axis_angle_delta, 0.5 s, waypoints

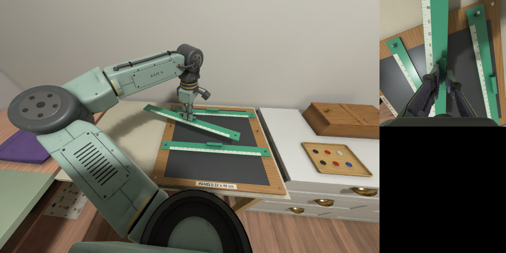R 666 47 113, 0 1 -100, 95 -33 0, 12. Base. Head 5 48. Camera 235 7 513, 67 6 -74, 9 -100 0

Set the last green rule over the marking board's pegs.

position: 1.7 -11.4 -1.5; rotation: -0.03 -0.02 1.00 17.7; gripper: 0.0
base: 0.0 0.0 0.0
